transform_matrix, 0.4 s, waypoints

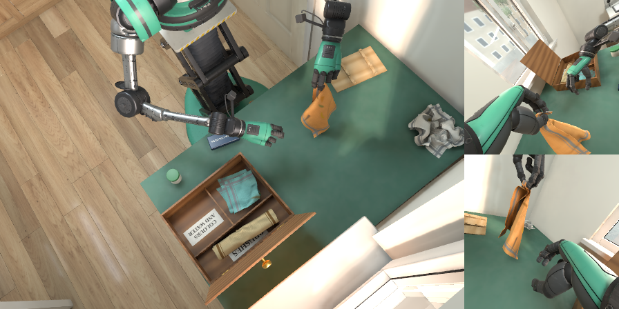R 521 -49 944, 12 41 -90, 75 56 35, 34, tips 14 22 125, 24 71 126, 6 71 125, -10 40 66, -21 39 60. L 529 133 1098, 17 -19 -97, -61 75 -26, 0, tips 16 -43 123, 24 -57 125, 6 -57 125, -10 -43 56, -22 -42 51. Base. Camera 951 -352 2203, -34 11 -93, 59 80 -12
right matrix: -0.654 0.747 0.116 0.521 0.717 0.564 0.411 -0.049 0.242 0.352 -0.904 0.944; gripper: 0.034; thumb: 0.014 0.022 0.125; index: 0.024 0.071 0.126; middle: 0.006 0.071 0.125; ring: -0.010 0.040 0.066; little: -0.021 0.039 0.060
left matrix: -0.770 -0.614 0.174 0.529 -0.638 0.746 -0.188 0.133 -0.015 -0.256 -0.967 1.098; gripper: 0.000; thumb: 0.016 -0.043 0.123; index: 0.024 -0.057 0.125; middle: 0.006 -0.057 0.125; ring: -0.010 -0.043 0.056; little: -0.022 -0.042 0.051
base: 0.000 0.000 0.000

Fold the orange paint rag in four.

right matrix: -0.511 0.855 0.094 0.514 0.711 0.358 0.606 -0.041 0.484 0.376 -0.790 0.946; thumb: 0.015 0.023 0.125; little: -0.022 0.039 0.059
left matrix: -0.634 -0.741 0.222 0.529 -0.773 0.614 -0.159 0.132 -0.018 -0.273 -0.962 1.122; thumb: 0.017 -0.052 0.120; index: 0.023 -0.051 0.123; middle: 0.006 -0.051 0.122; ring: -0.011 -0.042 0.056; little: -0.021 -0.041 0.051
